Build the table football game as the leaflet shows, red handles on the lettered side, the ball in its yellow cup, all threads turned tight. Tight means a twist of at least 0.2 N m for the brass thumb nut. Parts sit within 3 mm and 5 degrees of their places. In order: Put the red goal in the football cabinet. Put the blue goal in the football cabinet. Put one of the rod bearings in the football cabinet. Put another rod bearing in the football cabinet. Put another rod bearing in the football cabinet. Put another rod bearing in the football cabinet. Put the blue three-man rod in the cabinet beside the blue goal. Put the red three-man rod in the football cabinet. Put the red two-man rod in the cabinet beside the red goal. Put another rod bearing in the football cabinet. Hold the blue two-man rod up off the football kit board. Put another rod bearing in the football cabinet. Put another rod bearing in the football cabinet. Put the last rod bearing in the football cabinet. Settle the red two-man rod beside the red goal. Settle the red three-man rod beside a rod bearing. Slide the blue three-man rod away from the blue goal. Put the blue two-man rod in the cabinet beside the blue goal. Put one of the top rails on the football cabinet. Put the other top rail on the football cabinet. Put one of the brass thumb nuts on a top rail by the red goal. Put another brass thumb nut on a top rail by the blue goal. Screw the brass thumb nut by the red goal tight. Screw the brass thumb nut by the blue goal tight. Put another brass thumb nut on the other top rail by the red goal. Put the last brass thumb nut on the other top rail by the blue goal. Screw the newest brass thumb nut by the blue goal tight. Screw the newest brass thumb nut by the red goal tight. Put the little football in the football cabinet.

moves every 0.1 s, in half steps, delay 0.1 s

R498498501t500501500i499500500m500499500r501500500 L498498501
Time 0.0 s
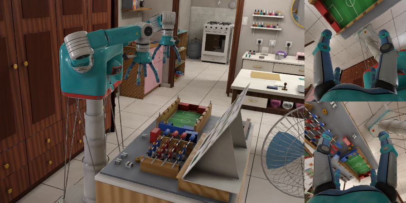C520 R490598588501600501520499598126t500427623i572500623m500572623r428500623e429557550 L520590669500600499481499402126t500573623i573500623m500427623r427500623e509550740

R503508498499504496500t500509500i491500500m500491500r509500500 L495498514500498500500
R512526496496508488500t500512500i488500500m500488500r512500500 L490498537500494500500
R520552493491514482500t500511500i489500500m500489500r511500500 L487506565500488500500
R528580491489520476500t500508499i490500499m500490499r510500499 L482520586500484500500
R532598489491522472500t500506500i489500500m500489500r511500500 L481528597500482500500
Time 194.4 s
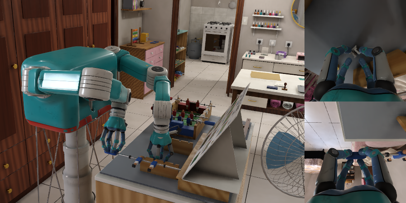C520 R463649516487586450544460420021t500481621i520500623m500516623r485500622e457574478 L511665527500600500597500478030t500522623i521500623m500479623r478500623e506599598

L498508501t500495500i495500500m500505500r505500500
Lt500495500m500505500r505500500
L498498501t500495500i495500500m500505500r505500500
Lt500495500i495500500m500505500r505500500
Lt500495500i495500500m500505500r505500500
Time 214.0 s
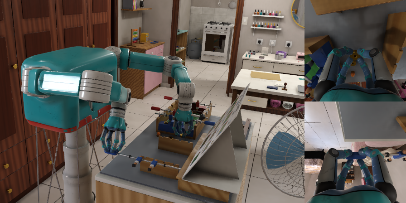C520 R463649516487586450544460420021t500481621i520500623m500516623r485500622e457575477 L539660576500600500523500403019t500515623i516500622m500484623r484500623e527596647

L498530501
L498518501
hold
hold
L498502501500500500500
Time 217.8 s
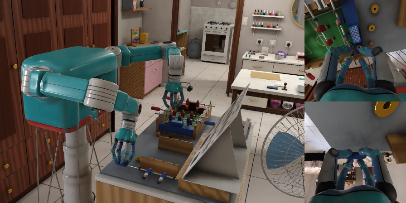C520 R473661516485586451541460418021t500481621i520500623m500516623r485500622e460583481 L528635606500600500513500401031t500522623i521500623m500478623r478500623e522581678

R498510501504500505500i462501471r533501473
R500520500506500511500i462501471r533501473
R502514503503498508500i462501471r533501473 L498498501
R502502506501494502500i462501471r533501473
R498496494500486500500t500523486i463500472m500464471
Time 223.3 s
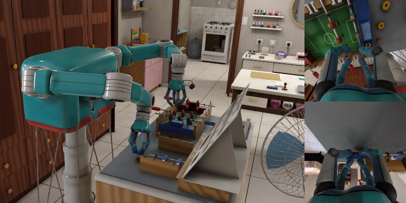C520 R490661539488586451547461421021t500481621i520500623m500516623r485500622e471584505 L532635615500600500513500401031t500522623i521500623m500478623r478500623e519580686

R580494463505508496500
R576496458506508495500
R569498455506506495500
R557496459506506495500
R543496468505504494500
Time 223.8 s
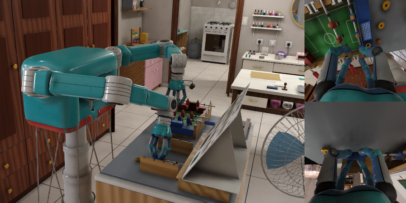C520 R510661528486589457541465415021t500481621i520500623m500516623r485500622e470586503 L532635615500600500513500401031t500522623i521500623m500478623r478500623e519580686

R522496483504502495500
hold
hold
hold
R498500497511500494500
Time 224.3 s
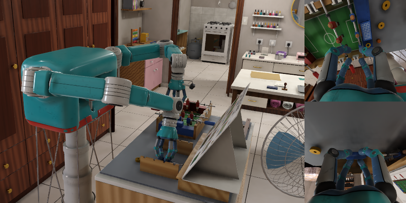C520 R515661525488591460539467414021t500481621i520500623m500516623r485500622e470587502 L532635615500600500513500401031t500522623i521500623m500478623r478500623e519580686

R496502495524500489500
R495502494530502487500
R495500496526502488500
R486500505515500494500
R478498511
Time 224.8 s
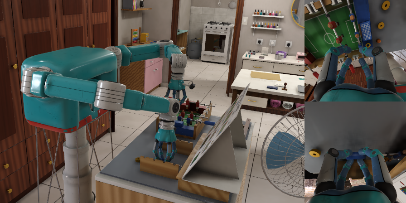C520 R514663525496598479536482408021t500481621i520500623m500516623r485500622e466587491 L532635615500600500513500401031t500522623i521500623m500478623r478500623e519580686

R475496516502502499500
R474496522500506500500
R470496527500506500500
R470496533500508500500
R466496538500510500500
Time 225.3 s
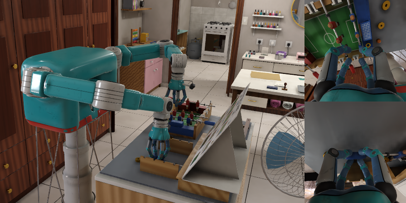C520 R507663530495598480532483407021t500481621i520500623m500516623r485500622e465586489 L532635615500600500513500401031t500522623i521500623m500478623r478500623e519580686

R461498542500510500500
R461498544500510500500
R462496546500510500500
R464496545500510500500
R465498546500510500500
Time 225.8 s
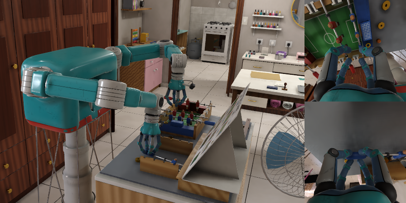C520 R498662541493598481523483404021t500481621i520500623m500516623r485500622e466586492 L532635615500600500513500401031t500522623i521500623m500478623r478500623e519580686

R465498549500510500500
R466498548500510500500
R466498548500512500500
R468496547500512500500t500520489i465500476m500467475r530500477
R469496548500510500500t500515492i471500482m500473482r524500483
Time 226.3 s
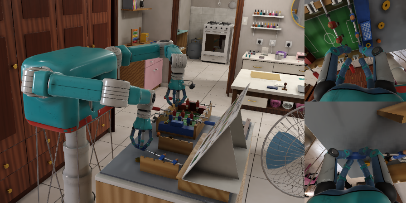C520 R489663554491598481513482402021t500481621i520500623m500516623r485500622e469587499 L532635615500600500513500401031t500522623i521500623m500478623r478500623e519580686

R472498549500510500500
R475498544500508500500
R481496534498506501500
R492494516490504507500
R502492503479500516500
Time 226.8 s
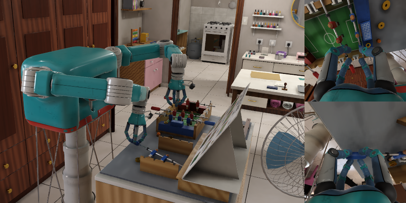C520 R483663565489597480507481402021t500481621i520500623m500516623r485500622e471588507 L532635615500600500513500401031t500522623i521500623m500478623r478500623e519580686

R506490501476498521500
R502490503477500520500
R500492503486500511500
hold
hold
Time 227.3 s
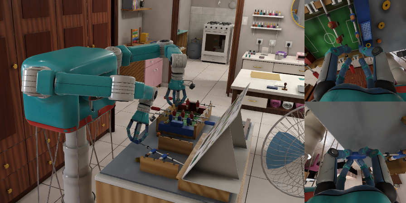C520 R484661564475590464511466407021t500481621i520500623m500516623r485500622e473589519 L532635615500600500513500401031t500522623i521500623m500478623r478500623e519580686

hold
R481486484496490501500 L493496478501510502500m500501500
R462476466494480502500 L484494452501524502500m500501500
R453468451494472502500r524500484 L476504425500536500500m500501500
R451464442492470503500t500518490i468500479m500470478r527500480 L474516409499544498500m500499500e531516414
R453464435491472504500t500521488i465500475m500467475r530500477 L471522402500548500500m500499500e527516407
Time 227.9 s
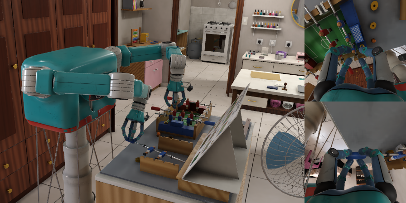C520 R477657558479589459523463410021t500481621i520500623m500516623r485500622e472584514 L529635605500600500497500400030t500522623i521500623m500479623r478500623e523582677

R457468430492474506500t500523486i463500472m500464471r533500473 L470522400500548500500
R462476426494480505500 L470524400500548500500
R468482421497488502500 L470522400499548498500i500500501
R473490418 L469524403497548500500
R473496415497498500500e467478430 L470526400498548501500
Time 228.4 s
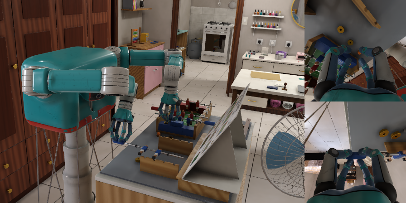C520 R467650538486586450542460419021t500481621i520500623m500516623r485500622e468576498 L522642578500600501454501411031t500522623i522500623m500478623r478500623e528587650

R475496416e463482430 L471528402500548500500
R477494417e456486428 L471528402499548498500
R477496417e450488427 L469528403497548500500
R478496421498498501500 L469528403498548501500
R483496440 L472528403500548500500
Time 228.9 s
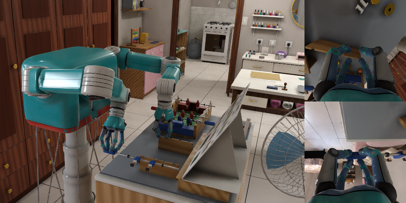C520 R461650515486585450543459419021t500481621i520500623m500516623r485500622e456572478 L514650552499600501420500440031t500522623i522500624m500478623r478500623e522592623

R488496464 L473528408499542498500
R492496483 L476526428497518500500
L484524452497488500500
L492522476499464498500
L496518491499450498500
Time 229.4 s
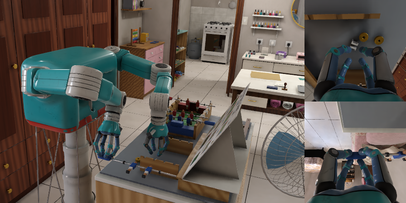C520 R458649506486585449544459420021t500481621i520500623m500516623r485500622e450571470 L507659530499600500410499457031t500522623i522500624m500478623r478500623e509597601

L499514498499448498500
L498512501500454500500
L498506501500474500500
hold
hold
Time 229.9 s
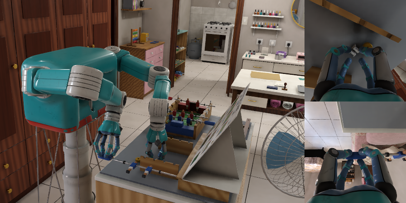C520 R458649506486585449544459420021t500481621i520500623m500516623r485500622e450571470 L507663529499600500431500428031t500522623i522500624m500478623r478500623e508599601

L498496501500500500500
hold
L500502503
L501512504499500498500
L501520504
L500520503
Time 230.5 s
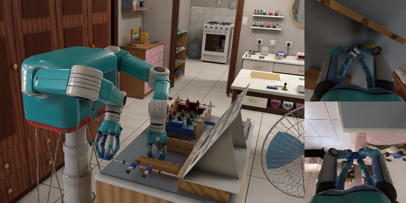C520 R458649506486585449544459420021t500481621i520500623m500516623r485500622e450571470 L508665529500600500431500428031t500522623i522500624m500478623r478500623e509600601

L498514501t500496500i494500500m500505500r504500500
hold
Lt500496500i494500499m500505500r504500500
Lt500496500i494500499m500505500r505500500
Lt500496500i494500500m500505500r505500500
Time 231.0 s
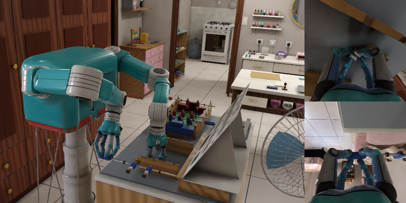C520 R458649506486585449544459420021t500481621i520500623m500516623r485500622e450571470 L508667529500600500431500428022t500518623i516500623m500482623r482500623e508602601

Lt500496500i495500500m500505500r505500500
Lt500495500i499500500m500506500r505500500
Lt500498499i496500498m500504498r503500499
Lt500496497i491500495m500508495r507500496
Lt500496497
L500488500i492500496m500507496
